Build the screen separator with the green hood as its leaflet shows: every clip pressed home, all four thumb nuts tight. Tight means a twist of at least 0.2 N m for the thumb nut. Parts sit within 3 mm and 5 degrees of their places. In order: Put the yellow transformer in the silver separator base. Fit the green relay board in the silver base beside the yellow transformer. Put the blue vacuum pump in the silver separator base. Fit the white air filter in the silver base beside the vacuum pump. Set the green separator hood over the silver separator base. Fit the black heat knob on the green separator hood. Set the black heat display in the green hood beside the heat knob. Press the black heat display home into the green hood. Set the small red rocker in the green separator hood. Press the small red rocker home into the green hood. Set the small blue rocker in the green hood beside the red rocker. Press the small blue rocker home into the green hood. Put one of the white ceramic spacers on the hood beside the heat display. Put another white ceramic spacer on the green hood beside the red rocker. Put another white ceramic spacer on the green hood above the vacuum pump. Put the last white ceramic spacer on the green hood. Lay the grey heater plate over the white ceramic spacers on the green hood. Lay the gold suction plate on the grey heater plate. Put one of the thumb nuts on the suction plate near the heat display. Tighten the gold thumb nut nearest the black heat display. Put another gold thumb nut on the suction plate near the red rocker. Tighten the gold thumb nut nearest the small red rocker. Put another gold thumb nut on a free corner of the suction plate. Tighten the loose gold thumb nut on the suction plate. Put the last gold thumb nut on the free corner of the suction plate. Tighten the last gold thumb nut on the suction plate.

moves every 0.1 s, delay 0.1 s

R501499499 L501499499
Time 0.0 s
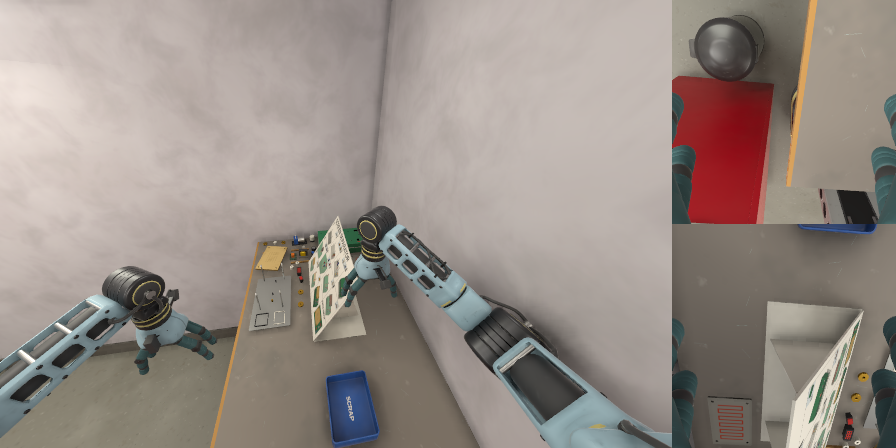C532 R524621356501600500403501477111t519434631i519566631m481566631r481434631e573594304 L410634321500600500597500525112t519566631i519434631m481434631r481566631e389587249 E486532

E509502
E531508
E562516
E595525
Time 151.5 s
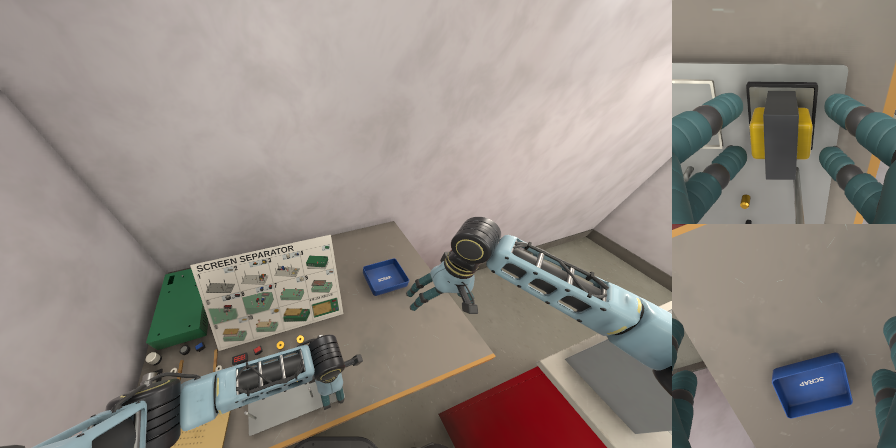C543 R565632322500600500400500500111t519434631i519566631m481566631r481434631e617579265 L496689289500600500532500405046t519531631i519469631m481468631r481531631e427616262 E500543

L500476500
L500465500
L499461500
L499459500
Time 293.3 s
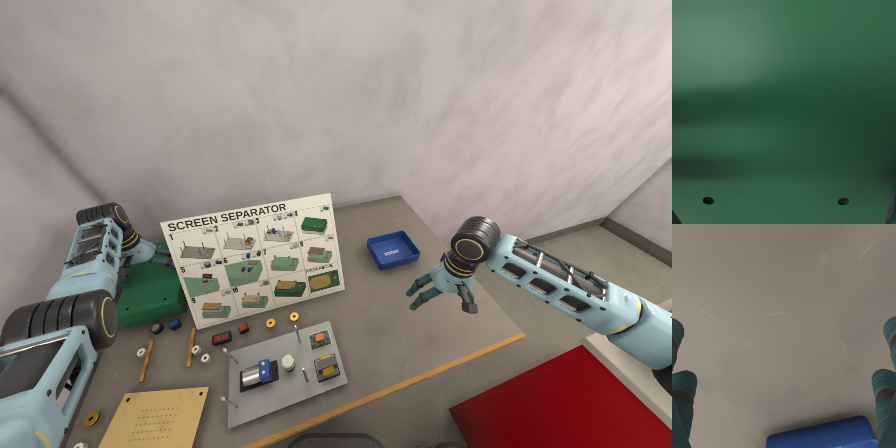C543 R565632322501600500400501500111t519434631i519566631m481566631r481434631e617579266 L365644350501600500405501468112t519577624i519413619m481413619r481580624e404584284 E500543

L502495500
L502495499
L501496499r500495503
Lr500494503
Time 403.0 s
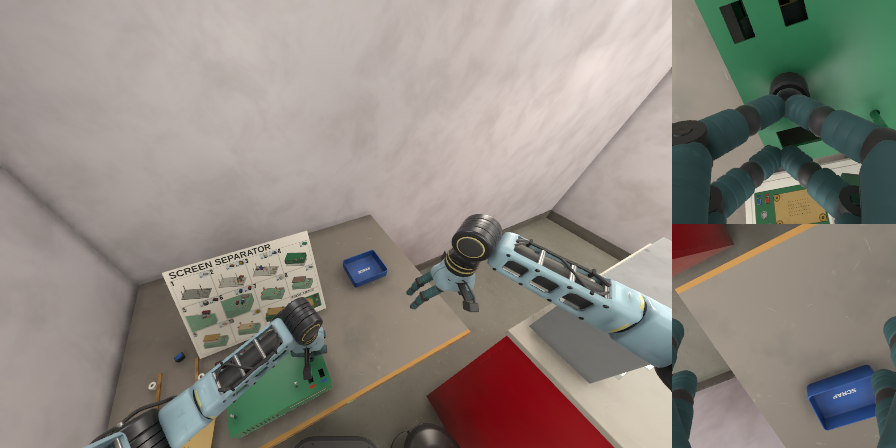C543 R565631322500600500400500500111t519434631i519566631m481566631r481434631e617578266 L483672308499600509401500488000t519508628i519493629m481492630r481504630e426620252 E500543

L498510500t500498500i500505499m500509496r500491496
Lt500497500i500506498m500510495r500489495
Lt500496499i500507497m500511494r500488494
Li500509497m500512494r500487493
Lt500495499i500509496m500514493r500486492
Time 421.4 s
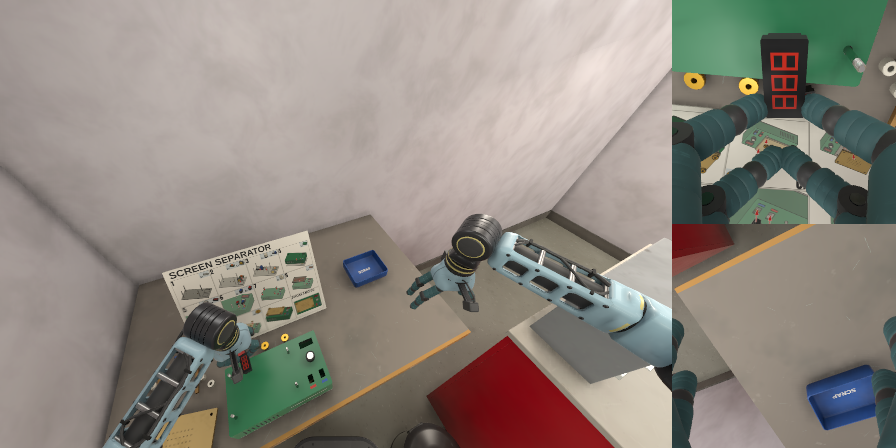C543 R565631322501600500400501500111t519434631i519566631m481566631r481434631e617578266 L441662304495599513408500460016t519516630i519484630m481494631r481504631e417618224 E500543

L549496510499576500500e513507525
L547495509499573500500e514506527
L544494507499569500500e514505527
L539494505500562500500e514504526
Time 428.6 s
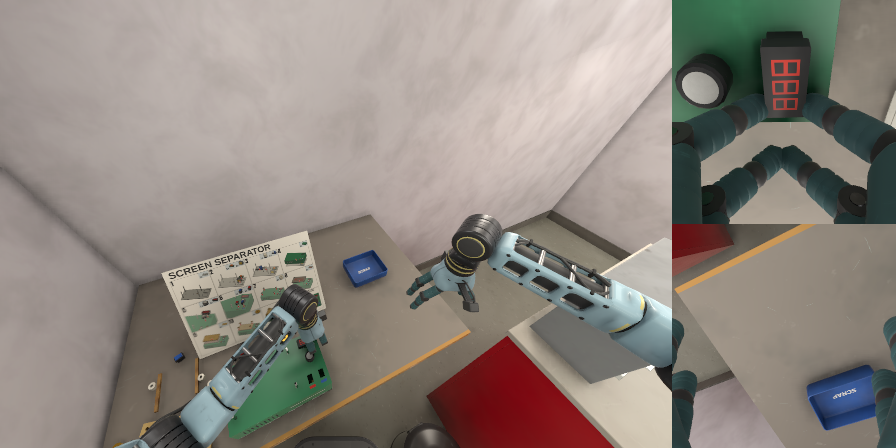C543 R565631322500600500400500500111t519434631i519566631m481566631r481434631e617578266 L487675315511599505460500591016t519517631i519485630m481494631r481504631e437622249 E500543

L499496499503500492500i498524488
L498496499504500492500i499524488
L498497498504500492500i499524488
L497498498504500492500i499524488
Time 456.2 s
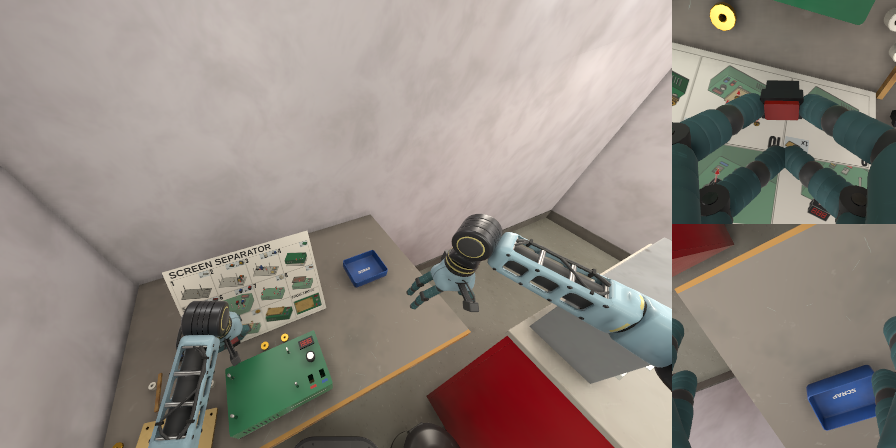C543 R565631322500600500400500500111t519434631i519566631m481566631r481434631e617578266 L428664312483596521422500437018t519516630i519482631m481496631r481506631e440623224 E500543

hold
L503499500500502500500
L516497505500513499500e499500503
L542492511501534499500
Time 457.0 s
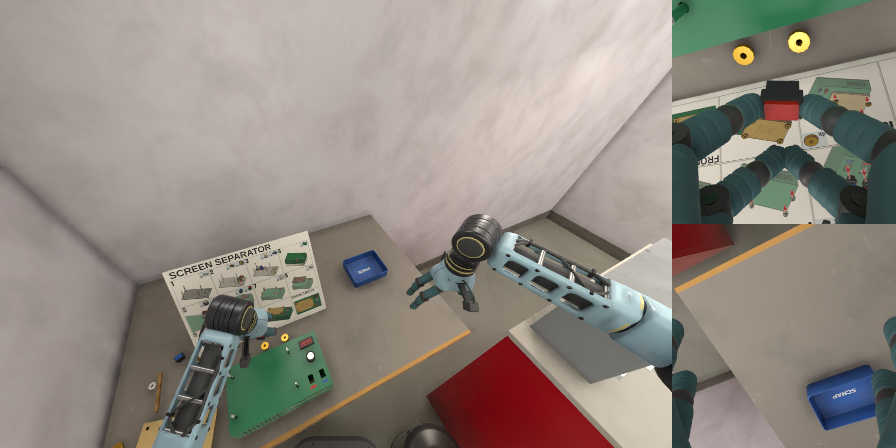C543 R565631322500600500400500500111t519434631i519566631m481566631r481434631e617578266 L458660314503596527401500513018t519516630i519482631m481496631r481506631e433623227 E500543

L599502436499594498500
L573505433498578497500
L545505447498553497500
L522503468498530497500
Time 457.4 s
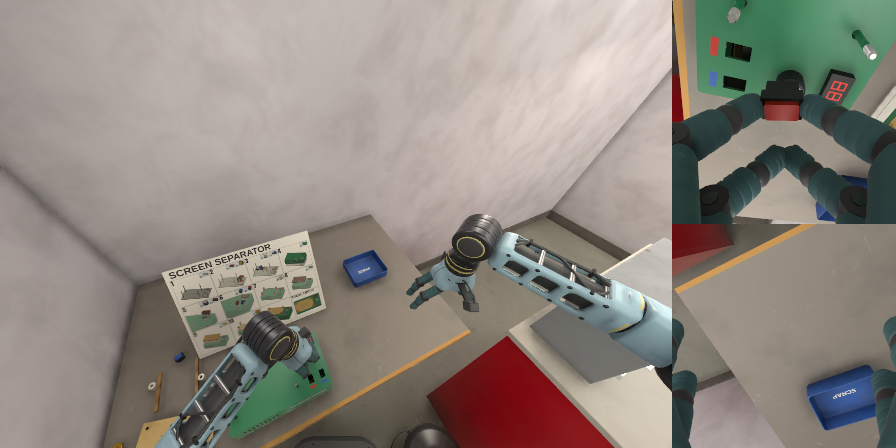C543 R565631322500600500400500500111t519434631i519566631m481566631r481434631e617578266 L486661296523596513449500586018t519516630i519482631m481496631r481506631e425621230 E500543

hold
hold
hold
hold
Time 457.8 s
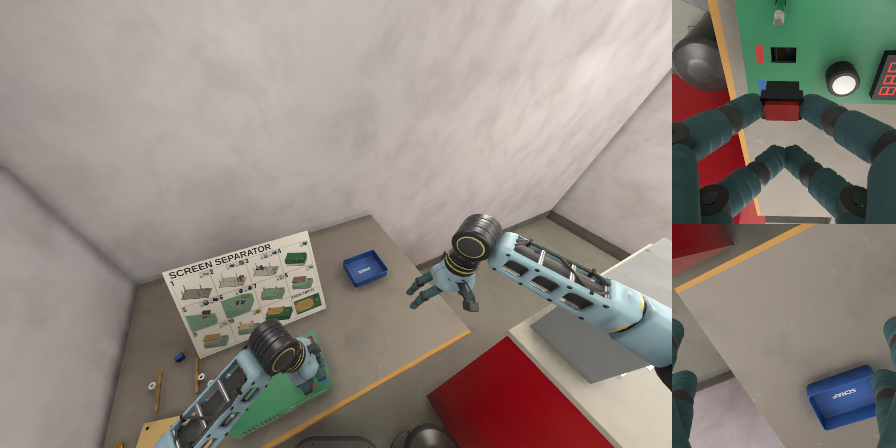C543 R565631322500600500400500500111t519434631i519566631m481566631r481434631e617578266 L488661292526596509459502591018t519516630i519482631m481496631r481506631e424621230 E500543

L499508498
L499516498
L499523499
L499523500
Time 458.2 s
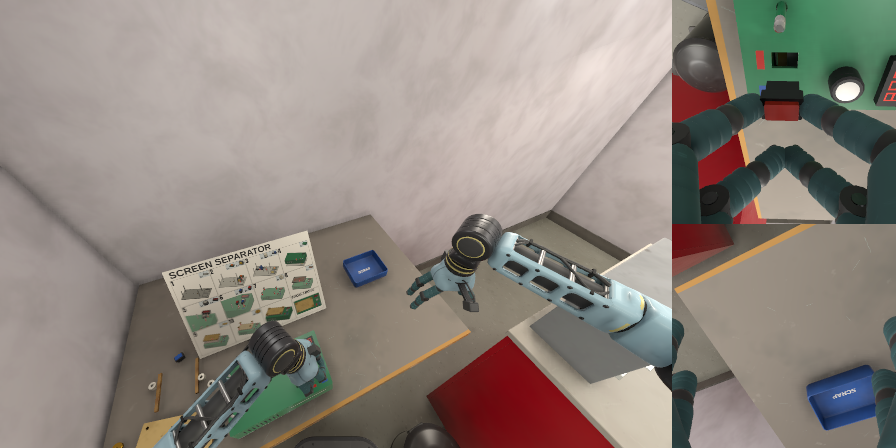C543 R565631322500600500400500500111t519434631i519566631m481566631r481434631e617578266 L488665292526596509460503591018t519516630i519482631m481496631r481506631e423621229 E500543

L499517500
Lt500486494i500525487
hold
hold
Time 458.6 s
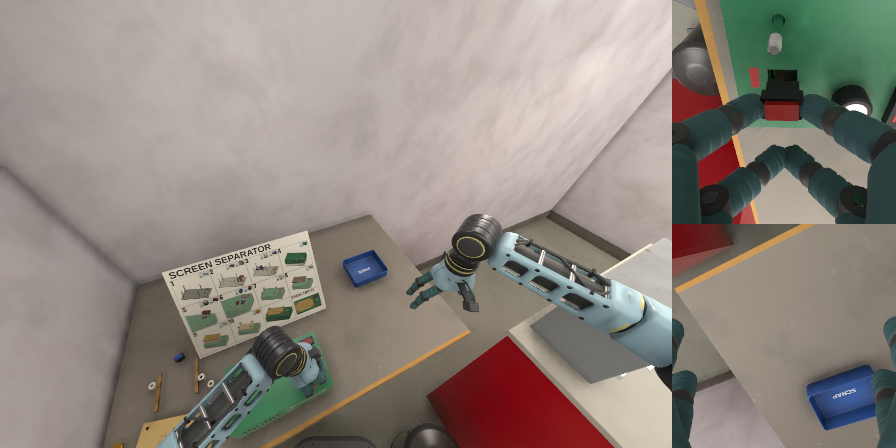C543 R565631322500600500400500500111t519434631i519566631m481566631r481434631e617578266 L488669292526596509459503591018t519516630i519482630m481496631r481506631e423621229 E500543

hold
hold
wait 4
L500503498e504501498
L500505498
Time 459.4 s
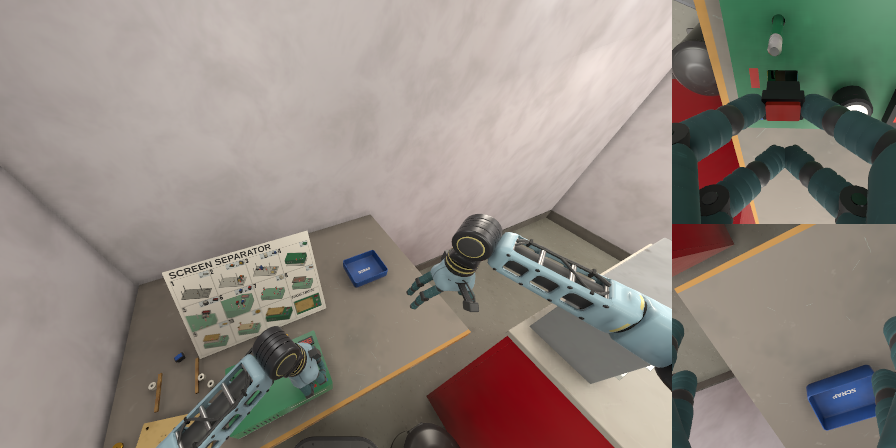C543 R565631322500600500400500500111t519434631i519566631m481566631r481434631e617578266 L488670292526596509459503591018t519516630i519482630m481496631r481506631e423621229 E500543

L500507498
L500506498
hold
L499502499
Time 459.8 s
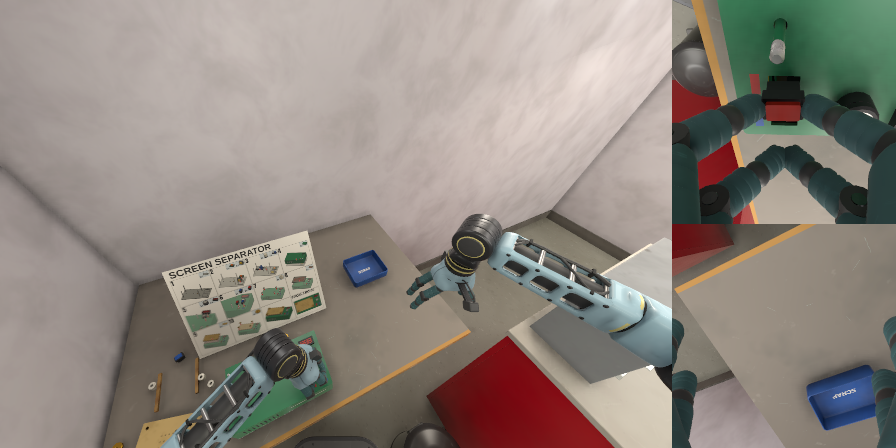C543 R565631322500600500400500500111t519434631i519566631m481566631r481434631e617578266 L489672292526596509459503591018t519516630i519482630m481496631r481506631e424621228 E500543

hold
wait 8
L500500499
L500501500
L500502500
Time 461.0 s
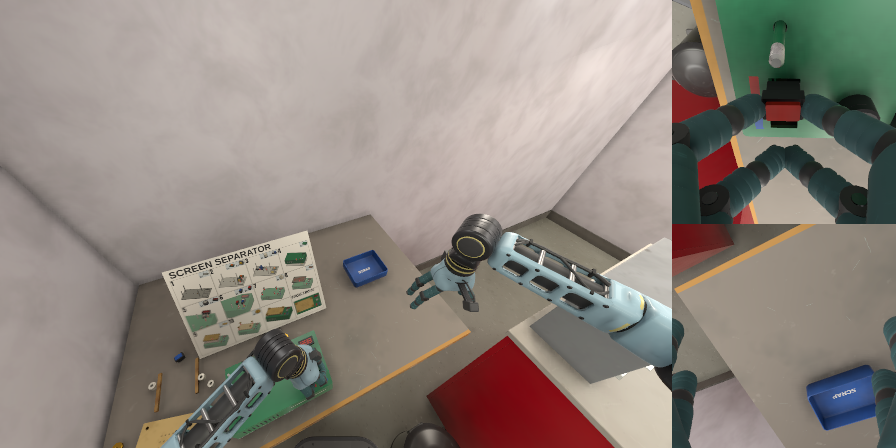C543 R565631322500600500400500500111t519434631i519566631m481566631r481434631e617578266 L489672292526596509459503591018t519516630i519482630m481496631r481506631e424621228 E500543

L499503499
L499503499
L499503499
L500503499
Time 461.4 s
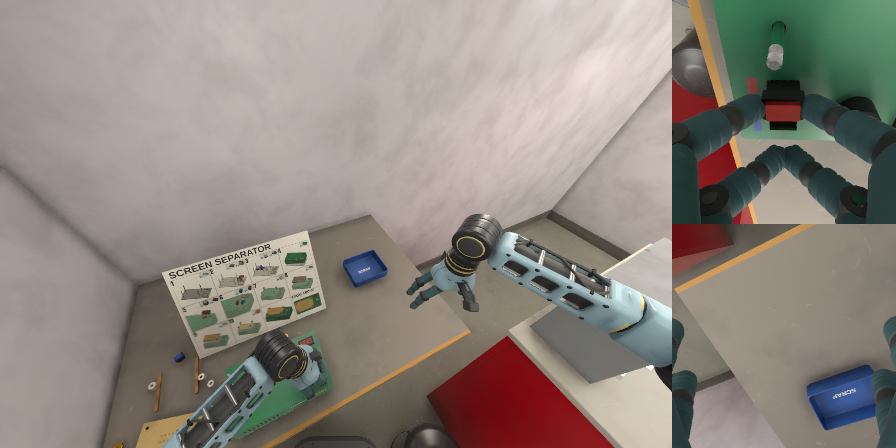C543 R565631322500600500400500500111t519434631i519566631m481566631r481434631e617578266 L489673292526596509459503591018t519516630i519482630m481496631r481506631e424621228 E500543

hold
L500502499
L500502499
L500503499
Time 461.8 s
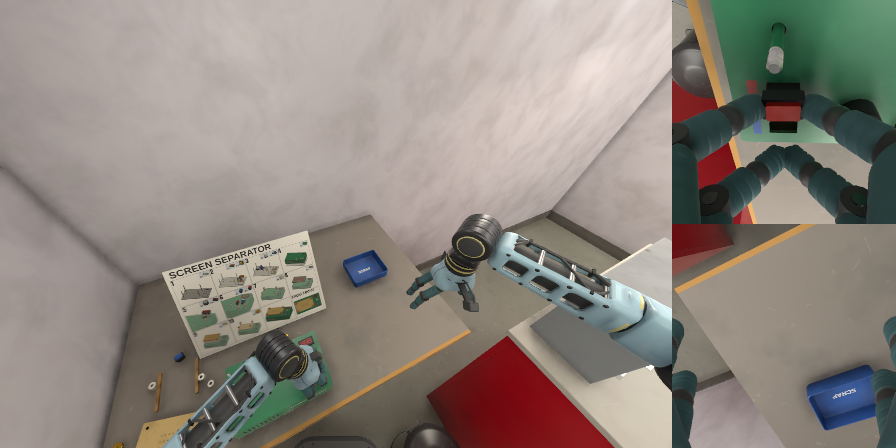C543 R565631322500600500400500500111t519434631i519566631m481566631r481434631e617578266 L489674292526596509459503591018t519516630i519483630m481496631r481506631e424621229 E500543

hold
L499503499
hold
hold
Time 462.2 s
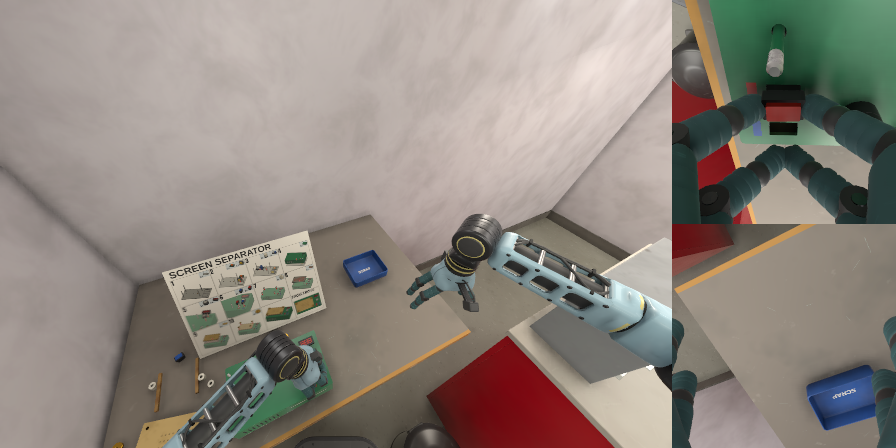C543 R565631322500600500400500500111t519434631i519566631m481566631r481434631e617578266 L489674292526596509459503591018t519516630i519483630m481496631r481506631e424621229 E500543

L499502499
L499500499
hold
hold
L500500499
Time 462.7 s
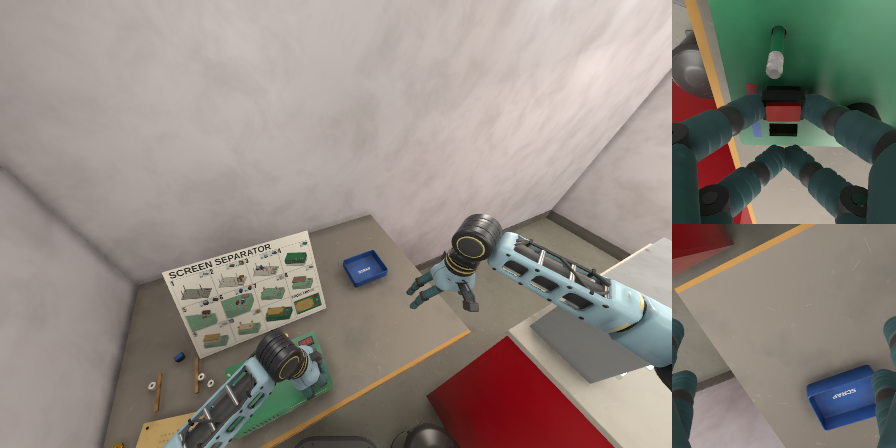C543 R565631322500600500400500500111t519434631i519566631m481566631r481434631e617578266 L489674292526596509459503591018t519516630i519483630m481496631r481506631e424621229 E500543

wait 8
Lt500492497i500512495m500514493r500486493
Lt500499500i500499500m500501500r500501500
Lt500502500i500498500m500498500r500502500
Lt500504500i500496500m500496500r500504500
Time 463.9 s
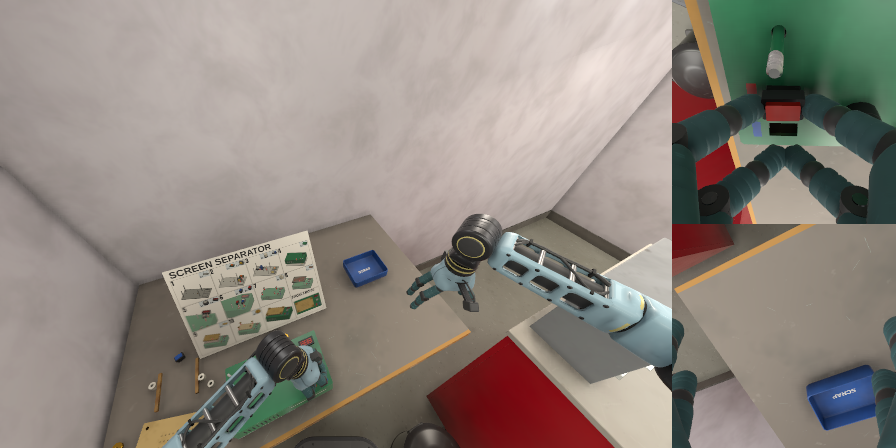C543 R565631322500600500400500500111t519434631i519566631m481566631r481434631e617578266 L489674292526596509459503591020t519517630i519481630m481495632r481507632e424621229 E500543

Lt500508500i500493500m500487499r500511499
Lt500508501i500492501m500484500r500514500
Lt500503501i500496501r500512500
Lt500498501i500502501
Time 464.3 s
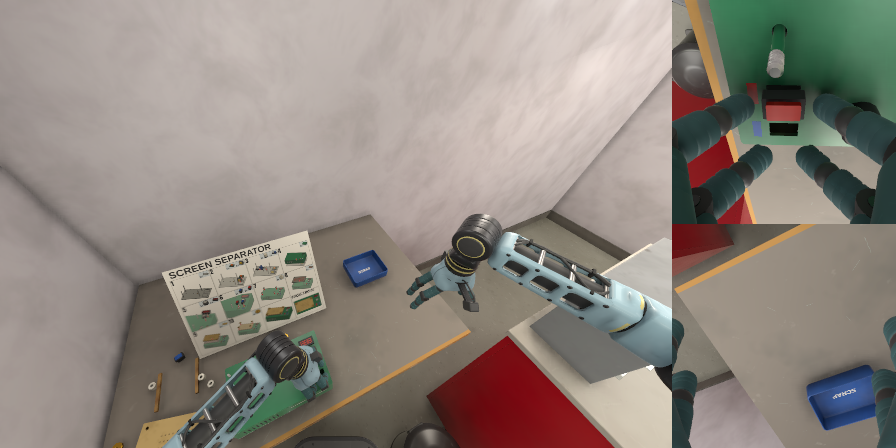C543 R565631322500600500400500500111t519434631i519566631m481566631r481434631e617578266 L489674292526596509459503591035t519525631i519474630m481482631r481518631e424621228 E500543

hold
Lt500497500
hold
hold
L499497499
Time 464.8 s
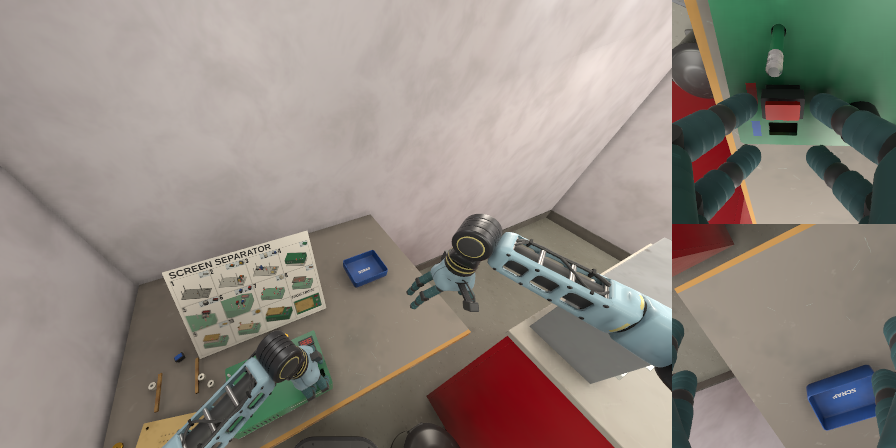C543 R565631322500600500400500500111t519434631i519566631m481566631r481434631e617578266 L489674292526596509459502591029t519522631i519477631m481477632r481523632e424621228 E500543

L499494499
L499489498
L499486498
L499488498t500501500
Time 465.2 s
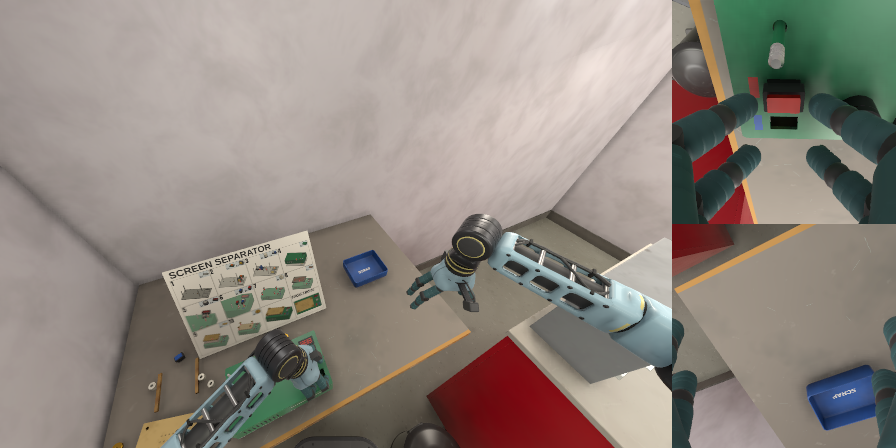C543 R565631322500600500400500500111t519434631i519566631m481566631r481434631e617578266 L489671292526596509459503591028t519522631i519477631m481477632r481523632e423621229 E500543

L500491498
hold
hold
hold
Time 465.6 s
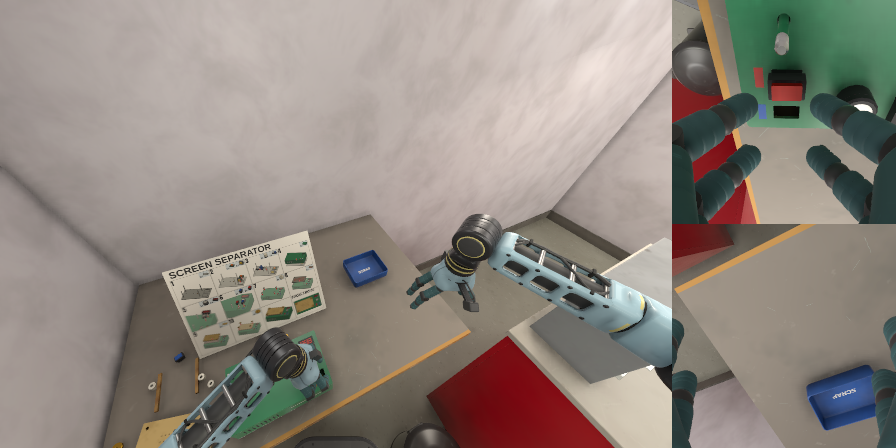C543 R565631322500600500400500500111t519434631i519566631m481566631r481434631e617578266 L489669291526596509459503591029t519523631i519477631m481477632r481523632e423621229 E500543

hold
L499500500t500495500i500505500m500506500r500494500
L498500500
Lt500495500i500505500m500506500r500494500
L498499500t500495500i500505500m500506500r500494500
Lt500495500i500505500m500506500r500494500
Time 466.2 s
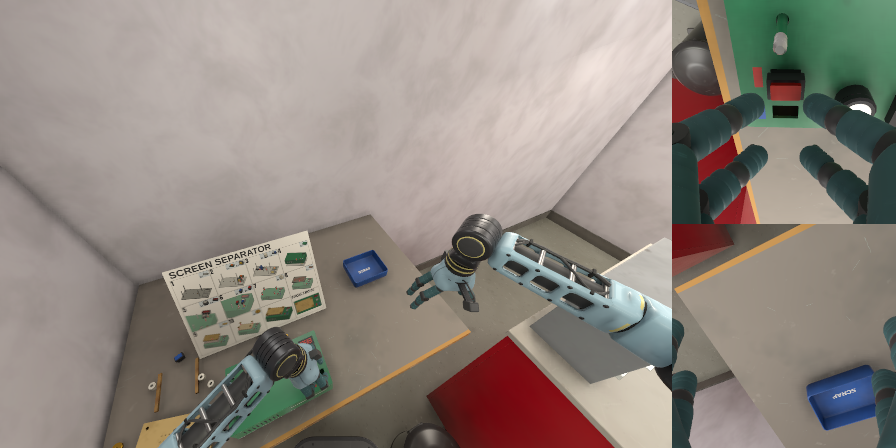C543 R565631322500600500400500500111t519434631i519566631m481566631r481434631e617578266 L489669292526596509459503591020t519518631i519481631m481482632r481518632e423621229 E500543

Lt500495500i500505500m500506500r500494500
Lt500495500i500505500m500505500r500495500
Lt500496500i500505500
Lt500497499i500504499m500505498r500495498
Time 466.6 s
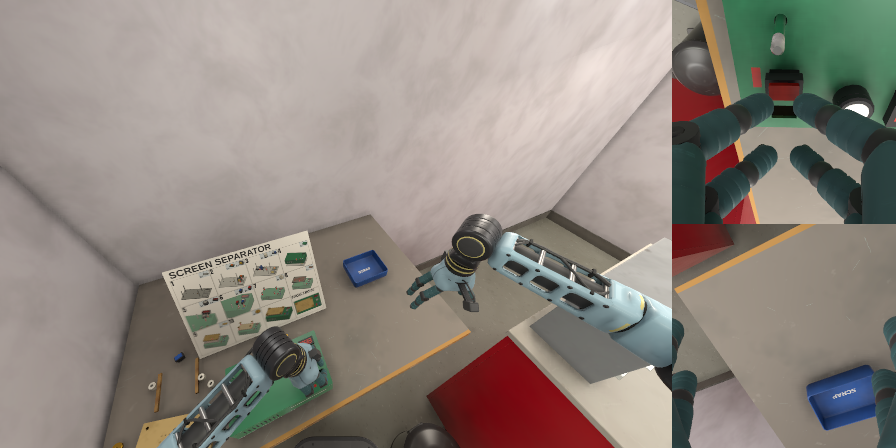C543 R565631322500600500400500500111t519434631i519566631m481566631r481434631e617578266 L488669292526596509459503591008t519511631i519488631m481489632r481511632e423621229 E500543

Lt500493497i500509496m500511495r500489495
L499501499t500499500i500501500m500500499r500500499
L499502499t500501501m500498501r500502501
L499503499r500503501
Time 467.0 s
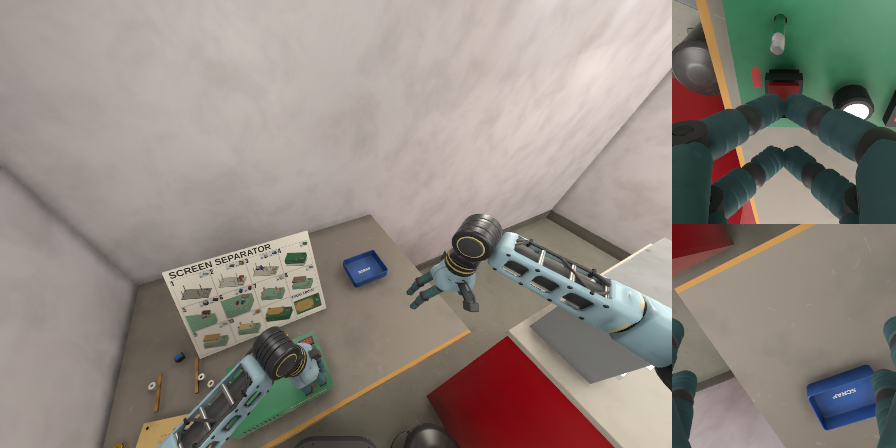C543 R565631322500600500400500500111t519434631i519566631m481566631r481434631e617578266 L488669292526596509459503591000t519507630i519493629m481493630r481507630e423621229 E500543

L499503499
L499503498
L499504498
L500504499
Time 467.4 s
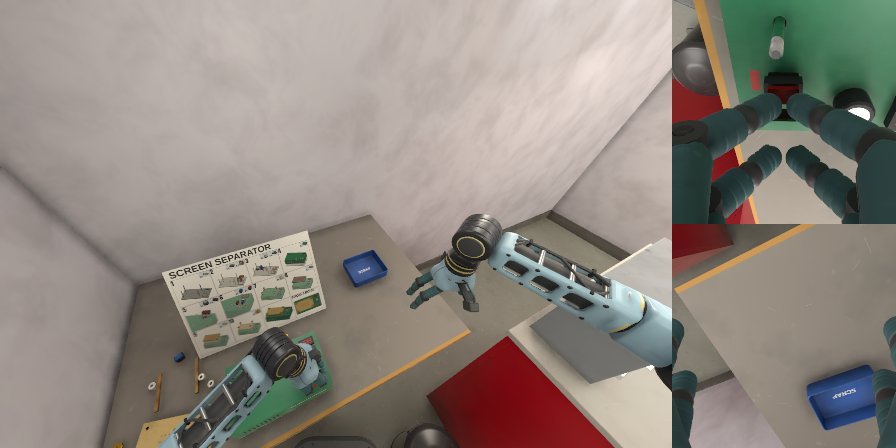C543 R565631322500600500400500500111t519434631i519566631m481566631r481434631e617578266 L488670292526596509459503591002t519509631i519491631m481491631r481509631e423621229 E500543

L500505499
L499499500
hold
Li500501501
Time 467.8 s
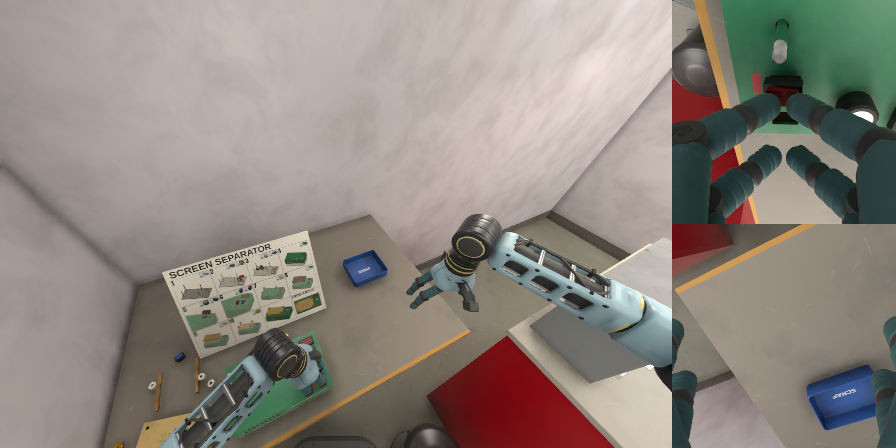C543 R565631322500600500400500500111t519434631i519566631m481566631r481434631e617578266 L488671292526596509459503591003t519509631i519490631m481491631r481509631e423621229 E500543

hold
hold
hold
L500501499i500500499
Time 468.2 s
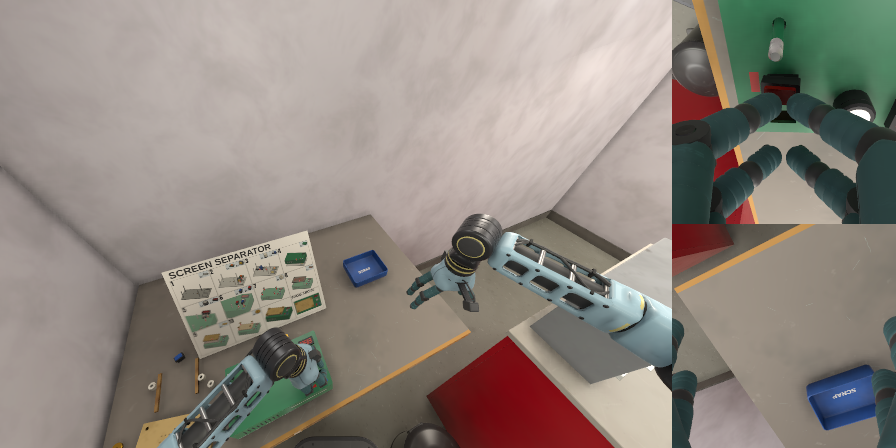C543 R565631322500600500400500500111t519434631i519566631m481566631r481434631e617578266 L488670292526596509459503591002t519509631i519491632m481491631r481509631e423621229 E500543

L500503499
L500506499
L499507499
L499507499
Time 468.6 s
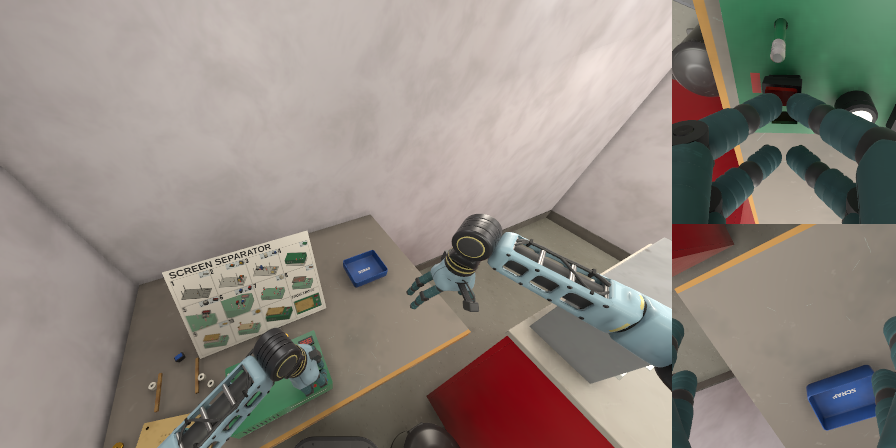C543 R565631322500600500400500500111t519434631i519566631m481566631r481434631e617578266 L488671292526596509459503591002t519509631i519491630m481491631r481509631e423621229 E500543

Li500499501
hold
L500504499
hold
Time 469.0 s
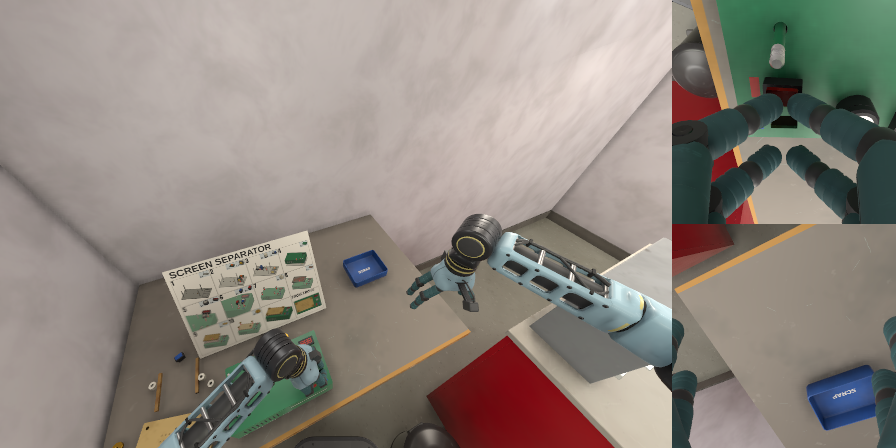C543 R565631322500600500400500500111t519434631i519566631m481566631r481434631e617578266 L488672292526596509459503591002t519510631i519492630m481491631r481509631e423621229 E500543

L500505499i500498502
hold
hold
L499505500i500497503
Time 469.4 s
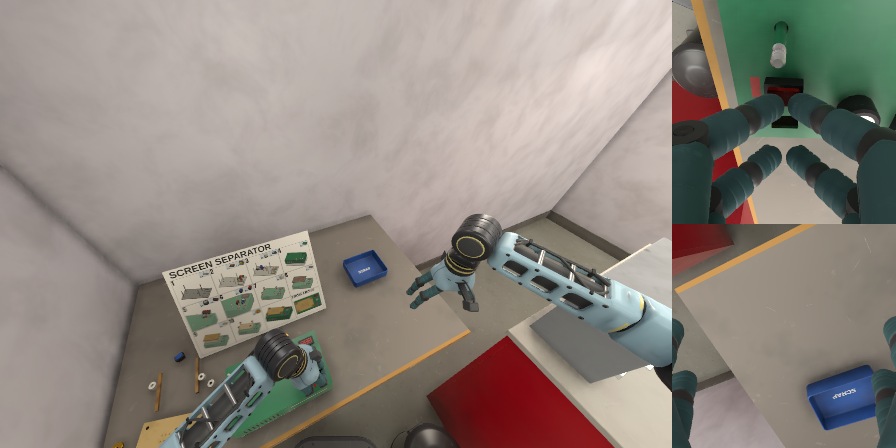C543 R565631322500600500400500500111t519434631i519566631m481566631r481434631e617578266 L489672292526596509459503591001t519510631i519492630m481491631r481509631e423621230 E500543

Li500496503
hold
Li500495503
Lt500499499
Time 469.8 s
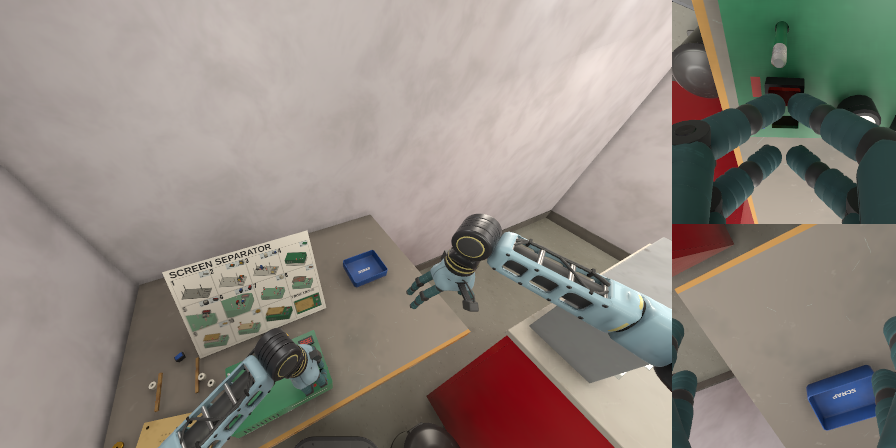C543 R565631322500600500400500500111t519434631i519566631m481566631r481434631e617578267 L488672292526596508459503591000t519509631i519493630m481491631r481509631e423621230 E500543

Li500494503
Lt500499500i500494504
Li500493504
Lt500500501
L499506500i500492504
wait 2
L499498500t500512499i500479503m500489500r500511500
L499496500t500515499i500472502m500486500r500514500
L500489499i500470501m500487500
L500482499t500506500i500491499
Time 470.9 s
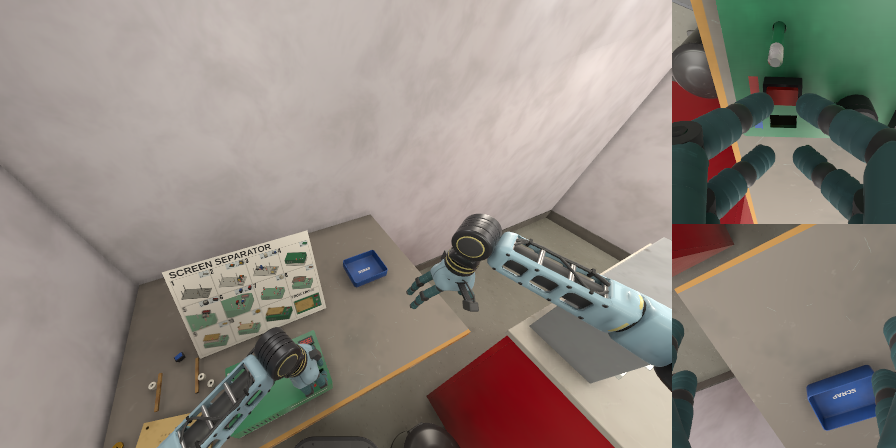C543 R565631322500600500400500500111t519434631i519566631m481566631r481434631e617578266 L488672292526596508459503591022t519518631i519480633m481484631r481516631e423621230 E500543

L499475499i500505498
L498473500i500510499
L498480500
L498489500
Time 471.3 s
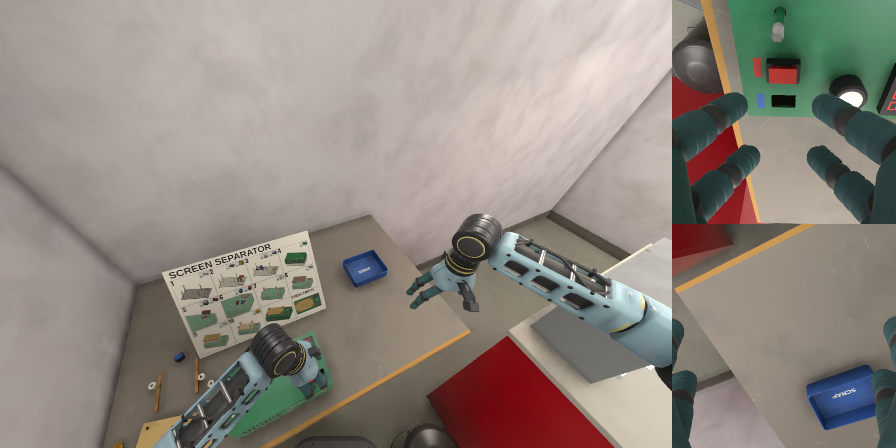C543 R565630322500600500400500500111t519434631i519566631m481566631r481434631e617578266 L488664292526596509459502591034t519524631i519474631m481477631r481523631e422621231 E500543

hold
hold
hold
L499500499
L495500503500497501500e503501499
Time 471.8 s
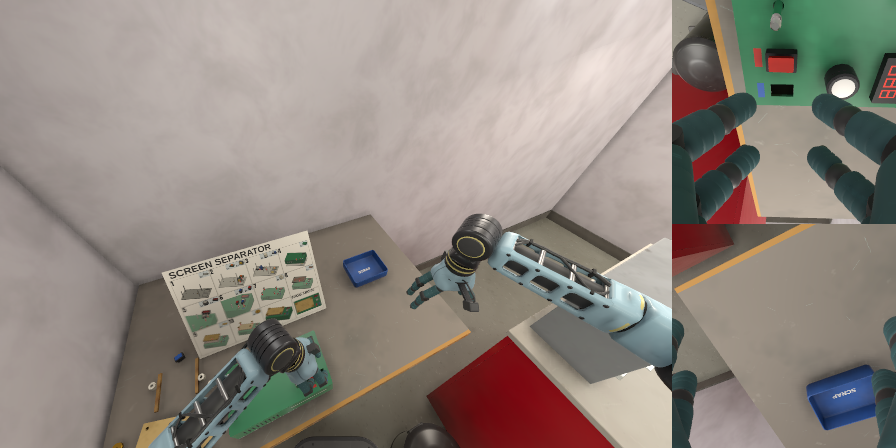C543 R565631322500600500400500500111t519434631i519566631m481566631r481434631e617578266 L488662292526596509459503591031t519524631i519476631m481476631r481523631e422621231 E500543

L486500511499492501500
L471501522498483502500e504501498
L453502532497473502500e504501497
L433502539496462503500e504501496
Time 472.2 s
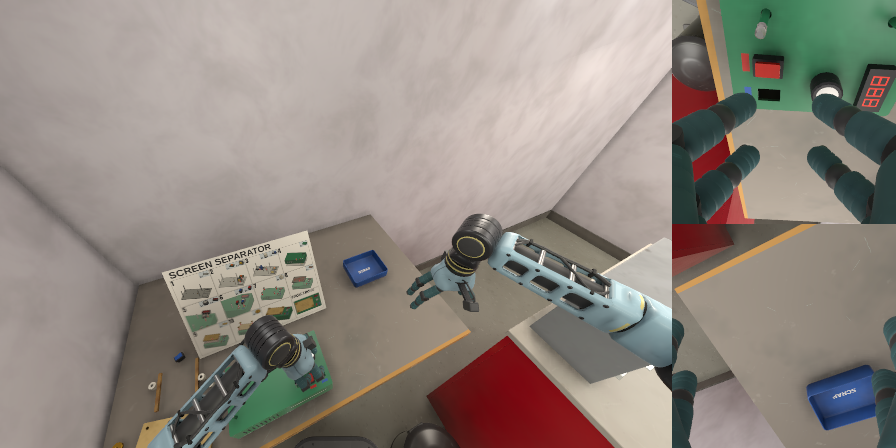C543 R565631322500600500400500500111t519434631i519566631m481566631r481434631e617578266 L484662295525596510452503588031t519524631i519476631m481476631r481523631e423621231 E500543

L412502540495452503500e503501495
L394502534494444503500e503501494
L380503523492439502500e504500492
L372503506491435501500e504500491
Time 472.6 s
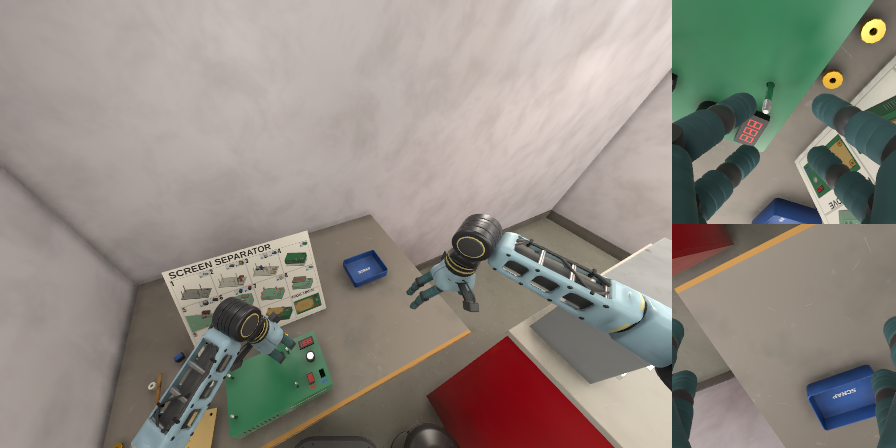C543 R565631322500600500400500500111t519434631i519566631m481566631r481434631e617578266 L459663309517598514417506556031t519524631i519476631m481476631r481523631e424621229 E500543

L371503488491434500500e504500490
L376503471491435500500
L388504458492439499500e503499488
L405503451493445499500
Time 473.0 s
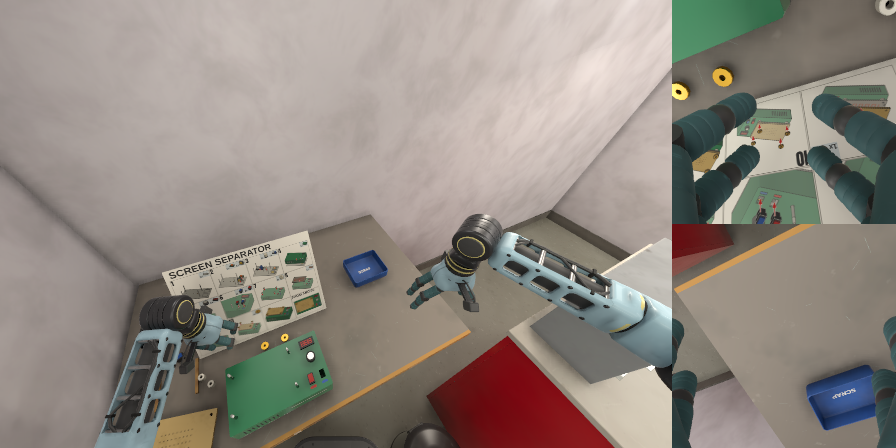C543 R565630322500600500400500500111t519434631i519566631m481566631r481434631e618578266 L414664307507599512403510478031t519524631i519476631m481476631r481523631e425621225 E500543

L424502451494454499500e505499490
L444501457495464500500
L464500469496476500500
L481501481
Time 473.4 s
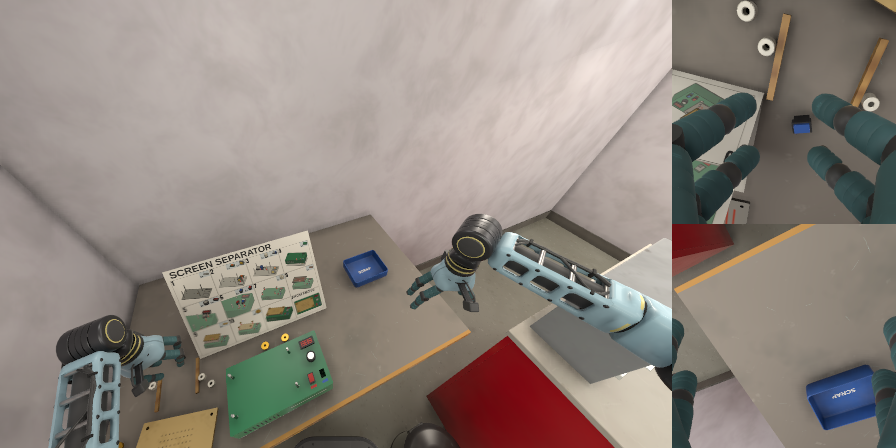C543 R565631322501600500400501500111t519434631i519566631m481566631r481434631e618578266 L391665294505599509423509437031t519524631i519476631m481476631r481523631e426621222 E500543

L491500491498494501500
hold
hold
hold
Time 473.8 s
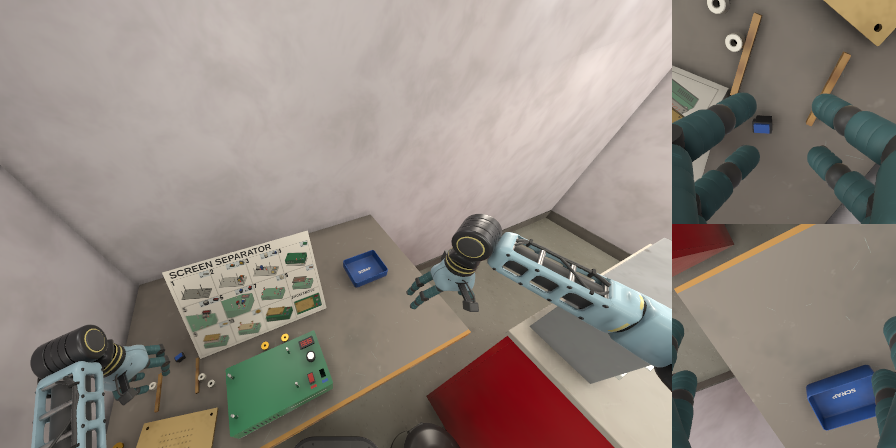C543 R565631322501600500400501500111t519434631i519566631m481566631r481434631e618578266 L386665289503600507431507428031t519524631i519476631m481476631r481523631e426620222 E500543

hold
hold
hold
L501500499
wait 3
L495508510i500502500m500501500
L490517521t500499500i500501500
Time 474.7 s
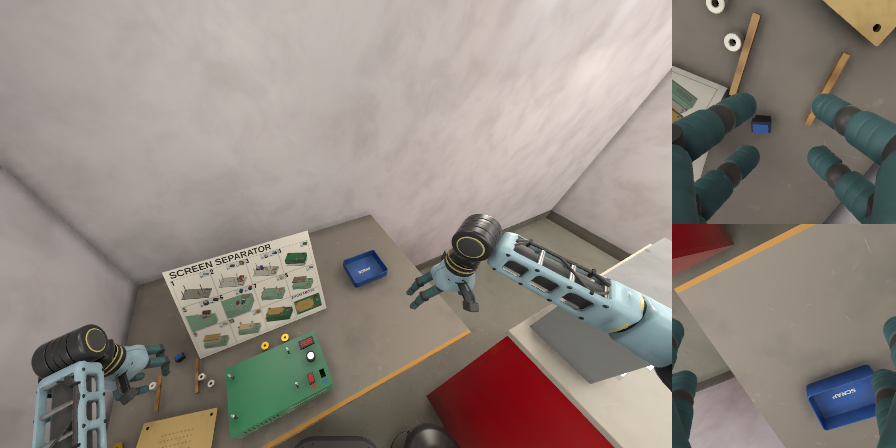C543 R565631322501600500400501500111t519434631i519566631m481566631r481434631e618578266 L386665289503600507431507428031t519524631i519476631m481476631r481523631e426620221 E500543

L486523530
L485525533
L484525533
L484524532
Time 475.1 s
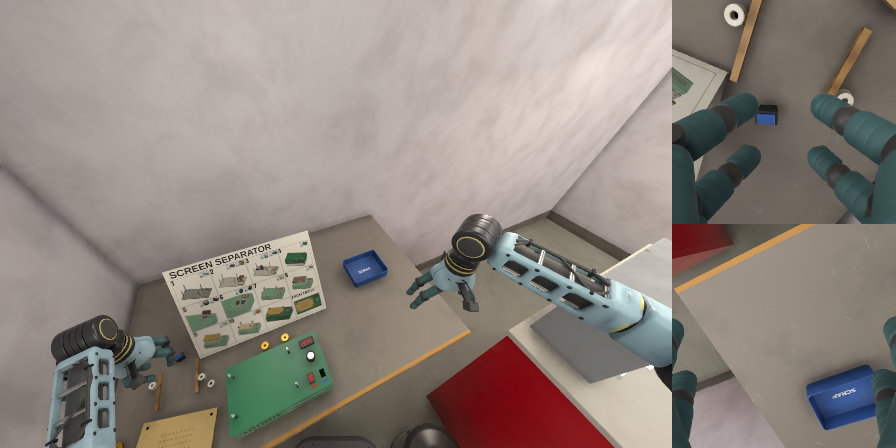C543 R565631322501600500400501500111t519434631i519566631m481566631r481434631e618578266 L382673299504600506431507428029t519523631i519477631m481477631r481523631e421620232 E500543

L487525530
L490525525
L495519517
hold
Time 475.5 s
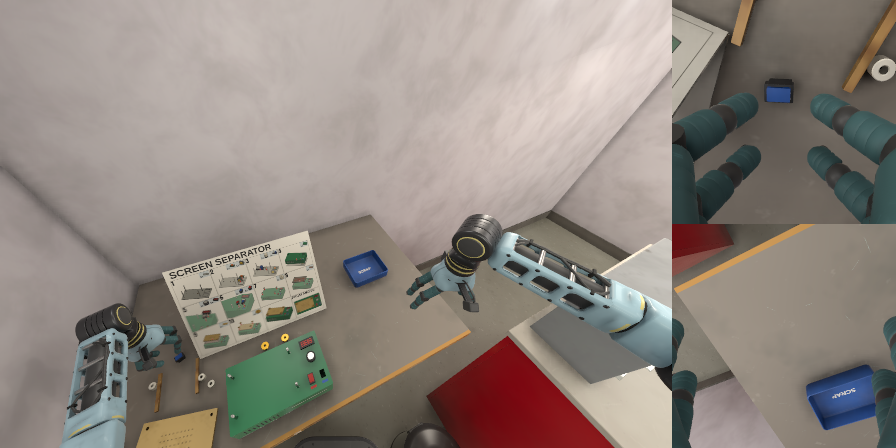C543 R565631322501600500400501500111t519434631i519566631m481566631r481434631e618578266 L378681308504600506431507428029t519523631i519477631m481477631r481523631e418619241 E500543

hold
hold
hold
hold
